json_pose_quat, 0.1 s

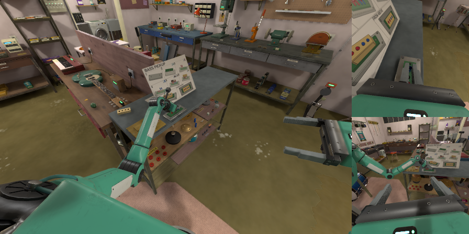R 474 -199 1156, 17 95 -26, 98 -15 10, 110. L 804 259 897, 75 -34 -57, -41 -91 0, 9. Base. Camera 133 28 1446, 69 25 -67, 34 -94 0
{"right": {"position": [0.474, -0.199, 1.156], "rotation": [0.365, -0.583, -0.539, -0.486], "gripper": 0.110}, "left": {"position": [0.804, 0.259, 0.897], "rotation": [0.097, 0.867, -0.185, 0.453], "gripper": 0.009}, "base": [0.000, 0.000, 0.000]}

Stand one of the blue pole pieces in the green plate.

{"left": {"position": [0.803, 0.259, 0.884], "rotation": [0.094, 0.869, -0.186, 0.449], "gripper": 0.000}}
